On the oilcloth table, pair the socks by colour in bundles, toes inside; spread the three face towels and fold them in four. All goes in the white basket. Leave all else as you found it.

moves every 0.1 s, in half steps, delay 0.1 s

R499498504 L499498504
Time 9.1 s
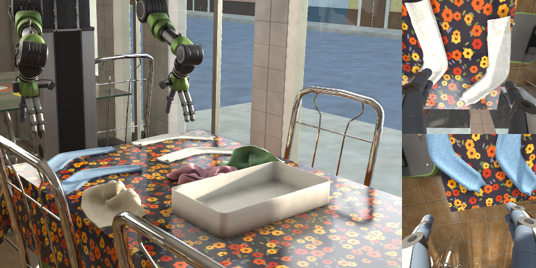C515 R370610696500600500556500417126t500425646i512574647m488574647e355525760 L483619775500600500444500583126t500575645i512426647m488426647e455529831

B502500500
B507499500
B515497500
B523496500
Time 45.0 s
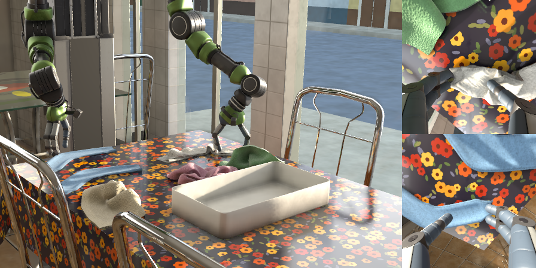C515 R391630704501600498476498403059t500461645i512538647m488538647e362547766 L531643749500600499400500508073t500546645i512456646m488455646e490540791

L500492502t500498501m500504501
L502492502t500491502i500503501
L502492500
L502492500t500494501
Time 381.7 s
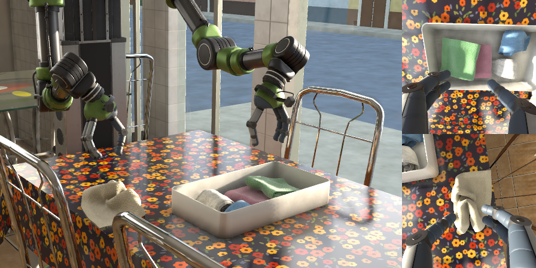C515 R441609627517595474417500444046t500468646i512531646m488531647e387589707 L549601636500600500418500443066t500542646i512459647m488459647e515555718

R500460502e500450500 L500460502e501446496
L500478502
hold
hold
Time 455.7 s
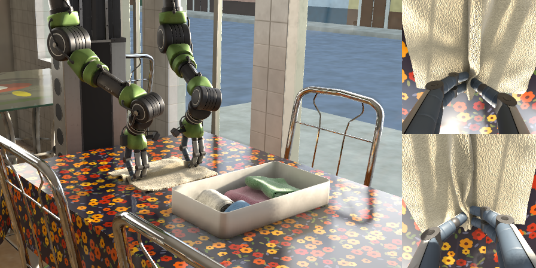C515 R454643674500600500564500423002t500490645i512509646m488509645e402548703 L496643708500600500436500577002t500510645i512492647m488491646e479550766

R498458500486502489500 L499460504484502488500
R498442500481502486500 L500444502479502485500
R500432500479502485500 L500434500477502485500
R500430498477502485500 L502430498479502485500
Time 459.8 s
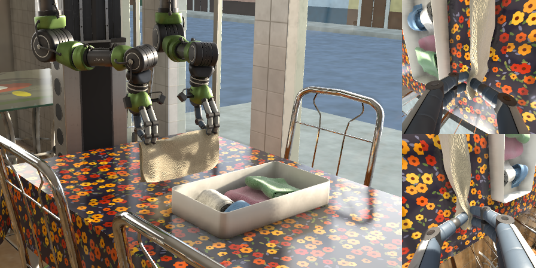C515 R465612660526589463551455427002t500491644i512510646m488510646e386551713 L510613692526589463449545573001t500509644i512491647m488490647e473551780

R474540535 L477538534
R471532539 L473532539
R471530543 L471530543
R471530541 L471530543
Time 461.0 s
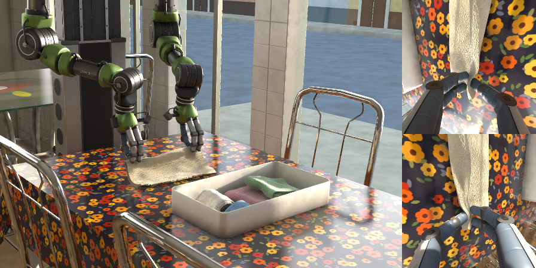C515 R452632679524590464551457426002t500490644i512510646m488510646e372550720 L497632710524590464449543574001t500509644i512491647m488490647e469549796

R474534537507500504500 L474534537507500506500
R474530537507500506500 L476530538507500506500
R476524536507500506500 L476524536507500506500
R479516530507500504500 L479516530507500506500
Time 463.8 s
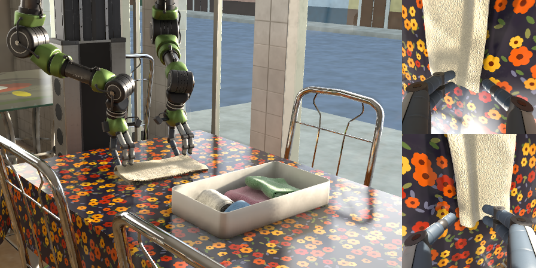C515 R442639693519594472553466423048t500467645i512532646m488532647e365549722 L488639724520594471447535577048t500533646i512467647m488468647e468547804

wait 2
R495482503502504500500 L497480504503496505500t500504500i500496500m500496500
R493464505502508498500 L495464503505490507500t500512500i500489500m500488500
R487450501507514497500 L493452503508480512500i500489500
R486452497509520498500 L494458501509472514500
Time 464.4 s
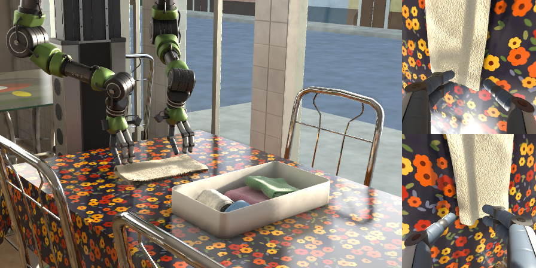C515 R442635693519594472551466421048t500467645i512532646m488532647e363548723 L487635725518595474443532576061t500540646i512461647m488462647e467547804

R484458488511526496500 L493468494509466516500
R486468481511532496500 L494478489507464516500
R485476474511534494500 L493484484505464513500
R486480470511536494500 L494488482503464513500
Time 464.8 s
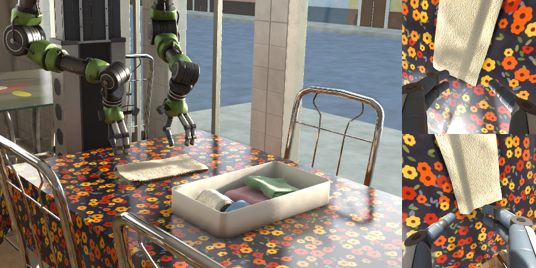C515 R439629692517595475539470413048t500467645i512532646m488532647e362548726 L486630724514597481429524566071t500545646i512456647m488456647e467547802

R484482468510536492500 L494490478503462513500
R485484466508536491500 L493492476502462511500
R485488464508538491500 L493494476502462511500
R485490464508538493500 L490496478502462511500
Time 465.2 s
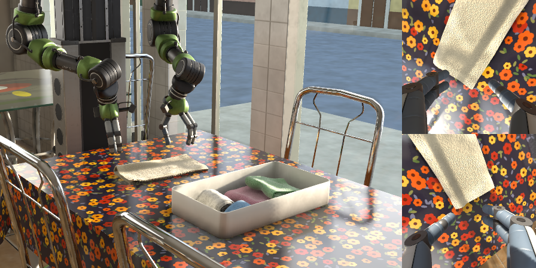C515 R437626686516596478518475405048t500467645i512532646m488532647e362547730 L485628720511598486414516548071t500545646i512456647m488456647e467548798

R485492464508538493500 L493496476500462510500
R487492465508538493500 L491496476500464508500
R489494465508540493500 L491496476501464506500
R489496467507540495500 L488498477501464506500
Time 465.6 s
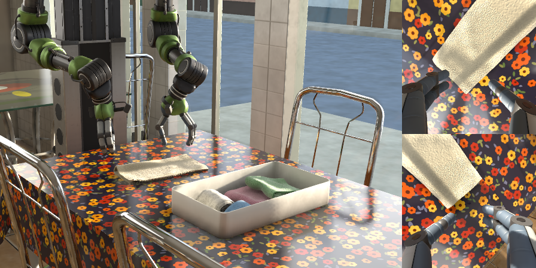C515 R434624680515597479495480402048t500467645i512532646m488532647e365547733 L484628716508599489404511527071t500545646i512456647m488456647e468549796

R488498469507538497500 L488500477499462506500
R488498469507538497500 L487500477501462506500
R490498469507538497500 L487502477501462506500
R490500469507540495500 L485504476501462506500
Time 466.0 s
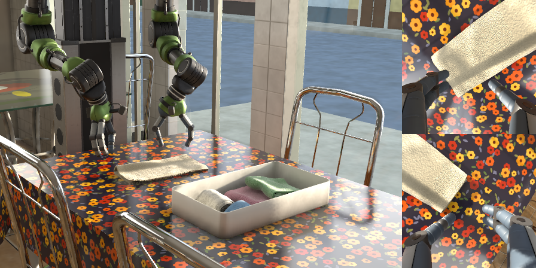C515 R432624674513597480471485405048t500467645i512532646m488532647e368548734 L482628712507599491400507505071t500545646i512456647m488456647e468549795

R490500469507540495500 L485508476501462506500
R490500469507540495500 L483508474503462507500
R492498470507538495500 L483510474503462505500
R494498470507538495500 L481512474503464505500
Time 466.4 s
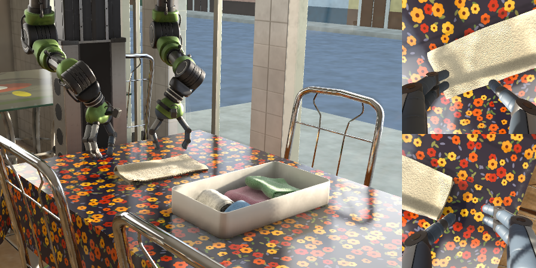C515 R431624668511598482446491416048t500467645i512532646m488532647e372548734 L479629707504600494402503479071t500545646i512456647m488456647e470549793

R494498470507538495500 L479516473503464505500
R492500470507538495500 L479516473503464507500
R493500474507536495500 L479516475505464507500
R495500476505534495500 L482516478505468505500
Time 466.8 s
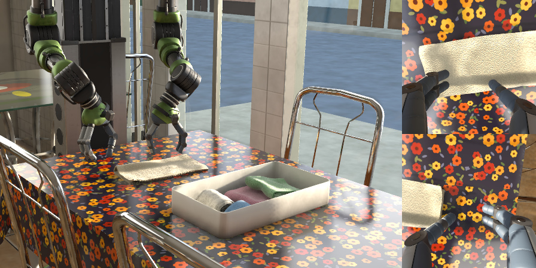C515 R430624663510598484430496428048t500467645i512532646m488532647e374548734 L476632702503600497408501461071t500545646i512456647m488456647e471550791

R496498481503528495500 L486514481504474503500
R497498485503520496500 L489510485502482502500
L491506494502490502500
R498500498500504500500
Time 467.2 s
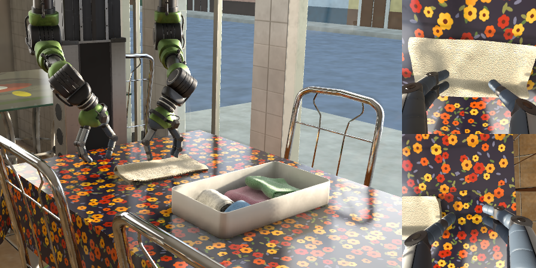C515 R429624659510598486419500442048t500467645i512532646m488532647e375549734 L473634699500600500416500446071t500545646i512456647m488456647e472550788

L500500502500498500500
hold
hold
hold
R500498502
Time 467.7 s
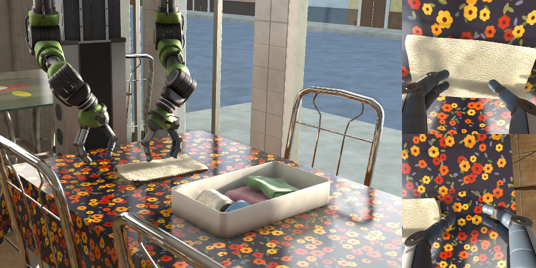C515 R429624658510598486418500443048t500467645i512532646m488532647e375549733 L473635698500600500417500444071t500545646i512456647m488456647e472550788

hold
hold
R502498502
hold
R500498502
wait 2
L498504500
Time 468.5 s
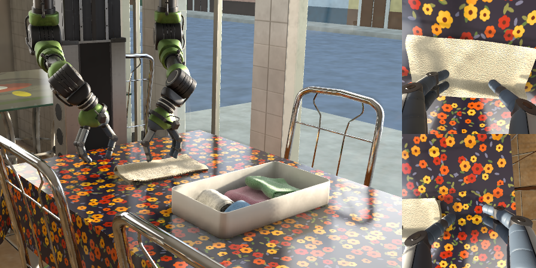C515 R429624659510598486418500443048t500467645i512532646m488532647e375549733 L473635699500600500417500444071t500545646i512456647m488456647e472550788

L500510500
L500518500
L500524500
L500528502
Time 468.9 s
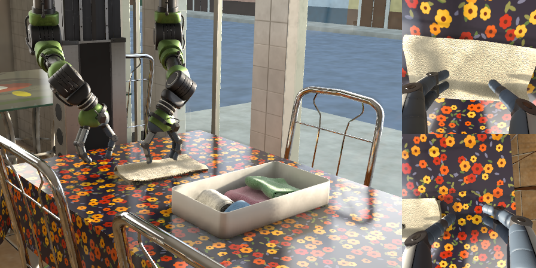C515 R429624659510598486418500443048t500467645i512532646m488532647e375549733 L473637698500600500417500444071t500545646i512456647m488456647e472550788

L500528502
L500522502
L500516500
hold
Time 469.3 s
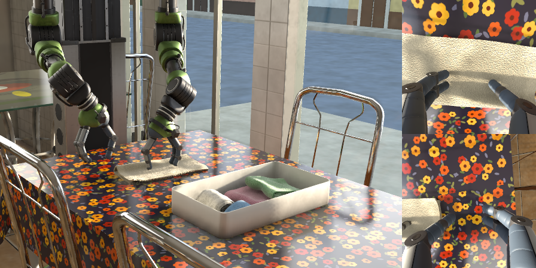C515 R429624659510598486418500443048t500467645i512532646m488532647e375549733 L473642698500600500417500444071t500545646i512456647m488456647e473550785

hold
L500500502
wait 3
L498502502
L498504502
L500506502
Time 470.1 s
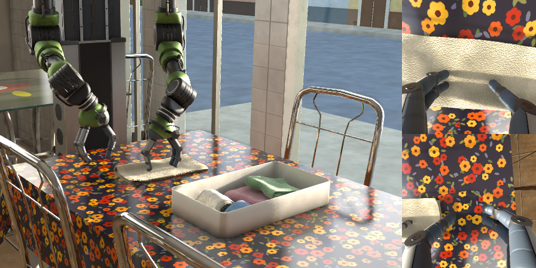C515 R429624659510598486418500443048t500467645i512532646m488532647e375549733 L473642698500600500417500444071t500545646i512456647m488456647e473550785

L500506502
hold
hold
hold
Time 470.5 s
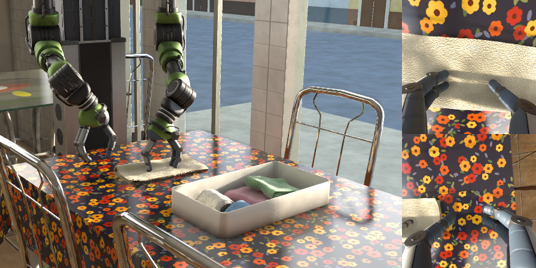C515 R429624659510598486418500443048t500467645i512532646m488532647e375549733 L473643698500600500417500444071t500545646i512456647m488456647e473550785

Lt500495500i500505500m500505500
hold
L500504502
Lt500495500i500505500m500505500
Lt500495500i500505500m500505500
Lt500495500i500505500m500505500
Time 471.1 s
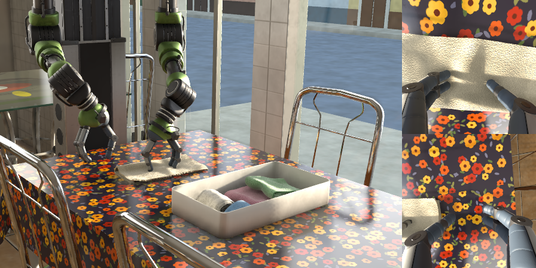C515 R429624659510598486418500443048t500467645i512532646m488532647e375549733 L473643698500600500417500444064t500540646i512459646m488459646e473550785

Lt500495500i500505500m500505500
Lt500495500i500505500m500505500
Lt500495500i500505500m500505500
Lt500495500i500505500m500505500
Lt500495500i500505500m500505500
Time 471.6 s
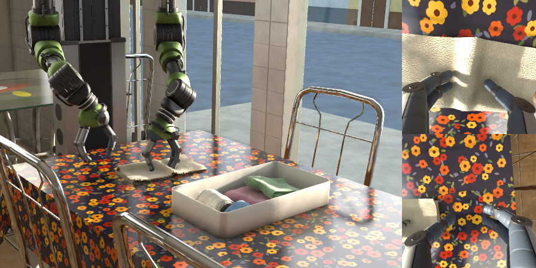C515 R429624659510598486418500443048t500467645i512532646m488532647e375549733 L473643698500600500417500444055t500536646i512463646m488463646e473550785

Lt500495500i500505500m500505500
Lt500495500i500505500m500505500
Lt500495500i500505500m500505500
Lt500495500i500505500m500505500
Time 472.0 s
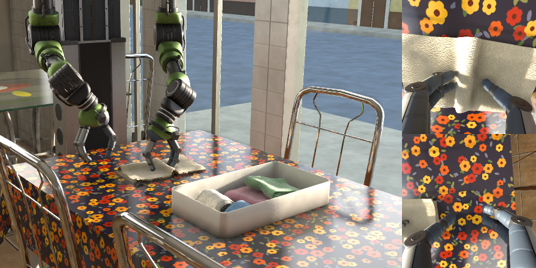C515 R429624659510598486418500443048t500467645i512532646m488532647e375549733 L473643698500600500417500444047t500532646i512467646m488467646e473550785

Lt500495500i500505500m500505500
Lt500494500i500505500m500505500
Lt500494500i500505500m500505500
Lt500494500i500505500m500505500
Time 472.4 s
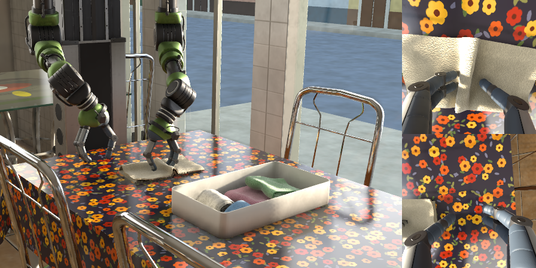C515 R429624659510598486418500443048t500467645i512532646m488532647e375549733 L473643698500600500417500444038t500527646i512471647m488471647e473550785

Lt500494500i500505500m500505500
Lt500494500i500505500m500505500
Lt500494499i500505500m500505500
Lt500498499i500505500m500505500
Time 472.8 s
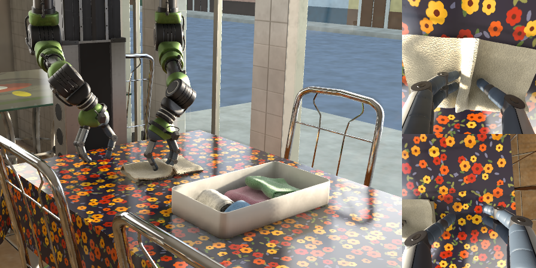C515 R429624659510598486418500443048t500467645i512532646m488532647e375549733 L473643698500600500417500444030t500522646i512475647m488475647e473550785

L500504502i500505500m500505500
Li500505500m500505500
Li500506500m500506500
Li500506500m500506500
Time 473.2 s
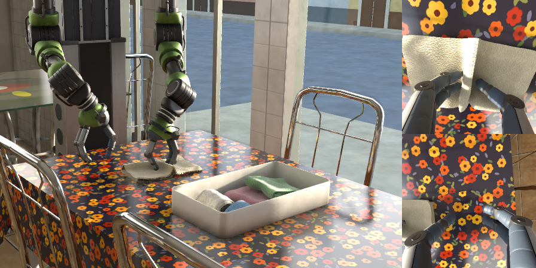C515 R429624659510598486418500443048t500467645i512532646m488532647e375549733 L473643698500600500417500444024t500521645i512479647m488479647e473550785

Li500506500m500506500
Li500506499m500506499
Li500506499m500506499
Li500506499m500506499
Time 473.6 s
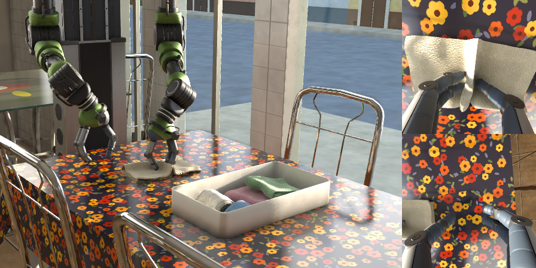C515 R429624659510598486418500443048t500467645i512532646m488532647e375549733 L473643698500600500417500444019t500521645i512485647m488485647e473550785

L500502502i500505500m500505500
Li500505500m500505500
L500504502i500505500m500505500
Li500506500m500506500
L498504502i500506499
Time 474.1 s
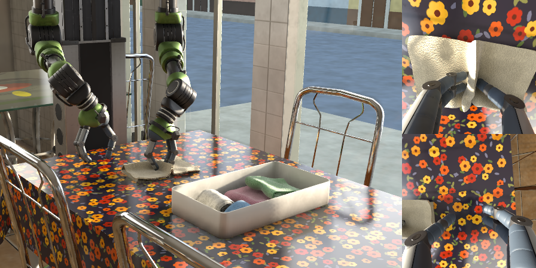C515 R429624659510598486418500443048t500467645i512532646m488532647e375549733 L473643698500600500417500444015t500521645i512489647m488489647e473550785

Lt500500501i500506499m500506499
Li500507499m500507499
Lm500507499
Lt500499499i500507499
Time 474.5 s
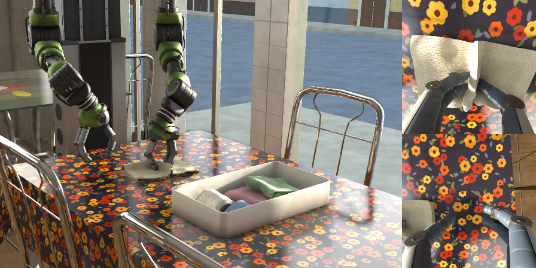C515 R429624659510598486418500443048t500467645i512532646m488532647e375549733 L473643698500600500417500444013t500522646i512492647m488492647e473550785

Li500505499m500507499
L498502502t500487496i500509496m500509496
Lt500477491i500516491m500516491
L498504502t500471486i500521487m500520487
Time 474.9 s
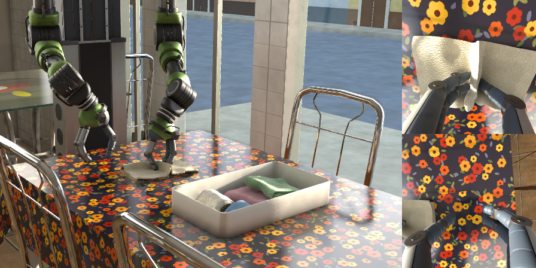C515 R429624659510598486418500443048t500467645i512532646m488532647e375549733 L473643698500600500417500444009t500521645i512495647m488496647e473550785

L500504502i500520489
Lm500519489
hold
L500504502t500475488
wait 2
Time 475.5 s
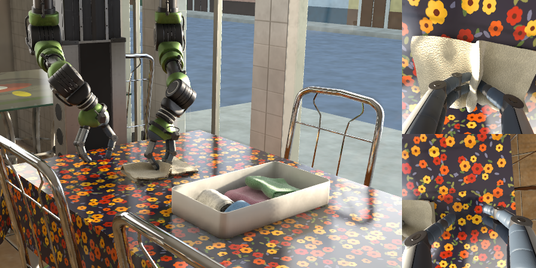C515 R429624659510598486418500443048t500467645i512532646m488532647e375549733 L473643698500600500417500444003t500518644i512497646m488498645e473550785

L500504502
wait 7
L500506502
hold
L500504502
hold
hold
hold
L500490502
L500474502
L502450502
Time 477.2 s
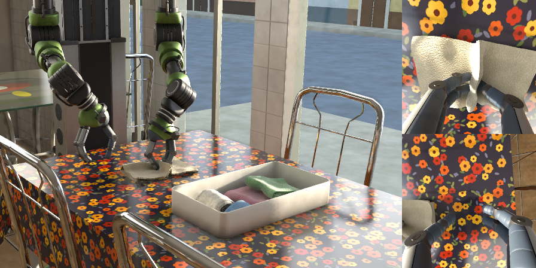C515 R429624659510598486418500443048t500467645i512532646m488532647e375549733 L473642698500600500417500444003t500518644i512497646m488498645e473550785

L502430500
L502420500
L504416499
L509418498
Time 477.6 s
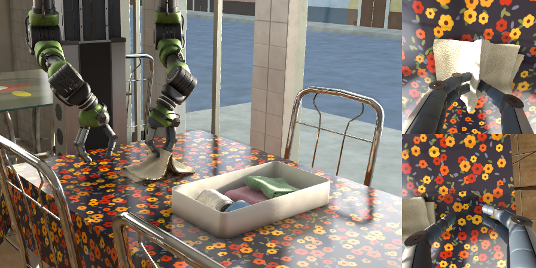C515 R429624659510598486418500443048t500467645i512532646m488532647e375549733 L473631698500600500417500444003t500518644i512497646m488498645e472550789

L513418495
L520420492
L527422489
L537428487
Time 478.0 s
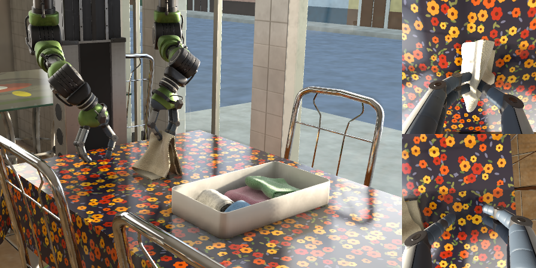C515 R429624659510598486418500443048t500467645i512532646m488532647e375549733 L477615697500600500417500444003t500518644i512497646m488498645e471550790

L548434488
L558444488
L562450488
L566456487
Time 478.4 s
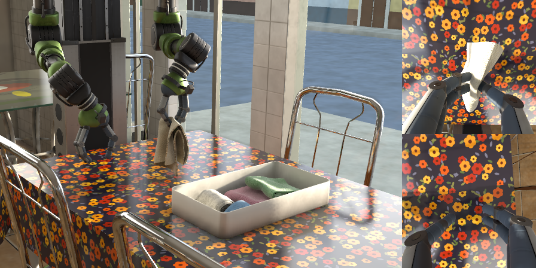C515 R429624659510598486418500443048t500467645i512532646m488532647e375549733 L484605694500600500417500444003t500518644i512497646m488498645e471550787

L570458488
L574464487
L576470489
L578476490500500498500
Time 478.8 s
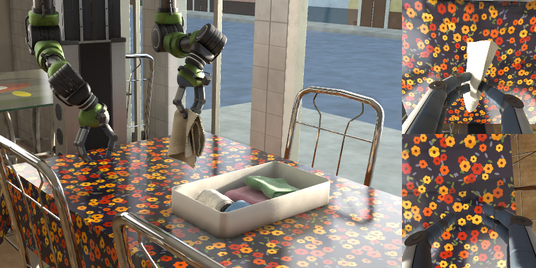C515 R429624659510598486418500443048t500467645i512532646m488532647e375549733 L497598692500600500417500444003t500518644i512497646m488498645e473551780

L579478492
L579480494501500496500
L578482496
L578484496503500495500
